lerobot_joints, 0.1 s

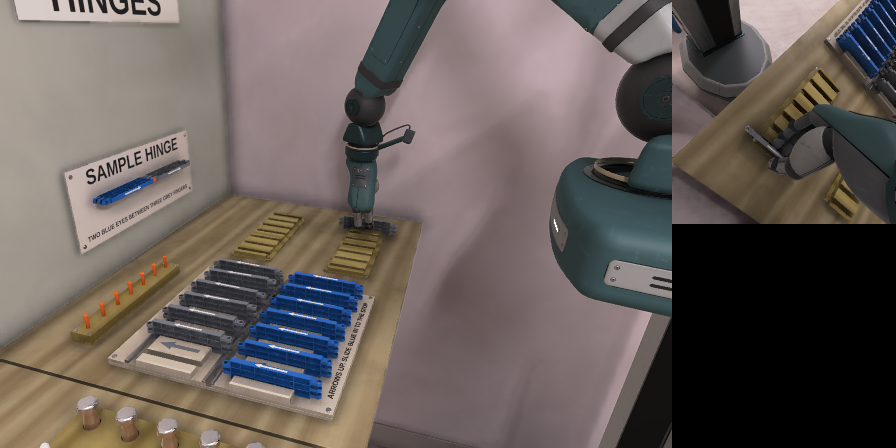R joints 20 44 109 27 -117, 479 -189 43, 8 -60 -80, -10 79 -60, 14, tips 16 32 125, 24 61 126, 7 61 125. Torso joints 635. Base. Camera 215 647 414, 34 -85 -41, -92 -39 4
{"j1.pos": 19.6, "j2.pos": 43.6, "j3.pos": 109.2, "j4.pos": 27.3, "j5.pos": -117.1, "grip.pos": 15, "thumb_x.pos": 15.6, "thumb_y.pos": 31.9, "thumb_z.pos": 124.7, "index_x.pos": 23.6, "index_y.pos": 61.1, "index_z.pos": 125.5, "middle_x.pos": 6.6, "middle_y.pos": 61.2, "middle_z.pos": 125.4, "t1.pos": 634.7, "forward.pos": 0.0, "left.pos": 0.0, "turn_left.pos": 0.0}

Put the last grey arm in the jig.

{"j1.pos": 19.8, "j2.pos": 44.7, "j3.pos": 108.9, "j4.pos": 26.4, "j5.pos": -117.3, "grip.pos": 15, "thumb_x.pos": 15.5, "thumb_y.pos": 31.6, "thumb_z.pos": 124.7, "index_x.pos": 23.7, "index_y.pos": 61.0, "index_z.pos": 125.5, "middle_x.pos": 6.6, "middle_y.pos": 60.7, "middle_z.pos": 125.3, "t1.pos": 634.7, "forward.pos": 0.1, "left.pos": 0.0, "turn_left.pos": 0.0}
